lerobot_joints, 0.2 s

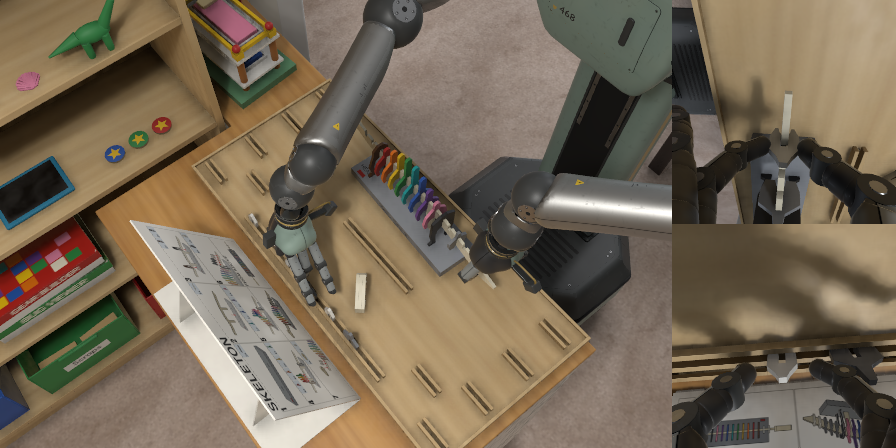R joints 91 -2 -124 31 -62 24 42, 748 -103 48, 17 3 -98, -1 100 3, 43, tips 0 -32 145, 23 102 129, 0 28 147, -23 100 131. L joints 111 38 -121 112 -58 14 -20, 489 150 99, -3 -17 -98, 100 -5 -2, 20, tips 0 20 144, 23 -83 144, 0 -18 146, -23 -84 143. Torso joints 684. Base. Camera 971 438 1258, -25 -40 -88, -79 61 -5
{"right_j1.pos": 91.3, "right_j2.pos": -2.1, "right_j3.pos": -124.2, "right_j4.pos": 31.5, "right_j5.pos": -61.9, "right_j6.pos": 24.1, "right_j7.pos": 42.1, "right_grip.pos": 34, "right_thumb_x.pos": 0.0, "right_thumb_y.pos": -32.1, "right_thumb_z.pos": 145.0, "right_index_x.pos": 23.0, "right_index_y.pos": 102.4, "right_index_z.pos": 129.4, "right_middle_x.pos": 0.0, "right_middle_y.pos": 28.4, "right_middle_z.pos": 146.6, "right_ring_x.pos": -23.0, "right_ring_y.pos": 100.4, "right_ring_z.pos": 131.2, "left_j1.pos": 111.1, "left_j2.pos": 37.6, "left_j3.pos": -121.3, "left_j4.pos": 111.7, "left_j5.pos": -58.4, "left_j6.pos": 13.6, "left_j7.pos": -19.8, "left_grip.pos": 16, "left_thumb_x.pos": 0.0, "left_thumb_y.pos": 19.8, "left_thumb_z.pos": 144.3, "left_index_x.pos": 23.0, "left_index_y.pos": -82.9, "left_index_z.pos": 143.7, "left_middle_x.pos": 0.0, "left_middle_y.pos": -18.2, "left_middle_z.pos": 146.2, "left_ring_x.pos": -23.0, "left_ring_y.pos": -83.6, "left_ring_z.pos": 143.3, "t1.pos": 683.7, "forward.pos": 0.0, "left.pos": 0.0, "turn_left.pos": 0.0}

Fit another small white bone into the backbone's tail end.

{"right_j1.pos": 90.7, "right_j2.pos": -2.3, "right_j3.pos": -124.5, "right_j4.pos": 30.9, "right_j5.pos": -61.4, "right_j6.pos": 24.1, "right_j7.pos": 42.0, "right_grip.pos": 27, "right_thumb_x.pos": 0.0, "right_thumb_y.pos": -27.1, "right_thumb_z.pos": 145.1, "right_index_x.pos": 23.0, "right_index_y.pos": 102.5, "right_index_z.pos": 129.6, "right_middle_x.pos": 0.0, "right_middle_y.pos": 23.4, "right_middle_z.pos": 146.7, "right_ring_x.pos": -23.0, "right_ring_y.pos": 103.2, "right_ring_z.pos": 128.5, "left_j1.pos": 110.5, "left_j2.pos": 37.5, "left_j3.pos": -121.5, "left_j4.pos": 111.5, "left_j5.pos": -58.0, "left_j6.pos": 13.0, "left_j7.pos": -19.9, "left_grip.pos": 4, "left_thumb_x.pos": 0.0, "left_thumb_y.pos": 7.5, "left_thumb_z.pos": 139.6, "left_index_x.pos": 23.0, "left_index_y.pos": -87.5, "left_index_z.pos": 139.8, "left_middle_x.pos": 0.0, "left_middle_y.pos": 0.1, "left_middle_z.pos": 139.1, "left_ring_x.pos": -23.0, "left_ring_y.pos": -88.2, "left_ring_z.pos": 139.3, "t1.pos": 683.7, "forward.pos": 0.0, "left.pos": 0.1, "turn_left.pos": 0.0}
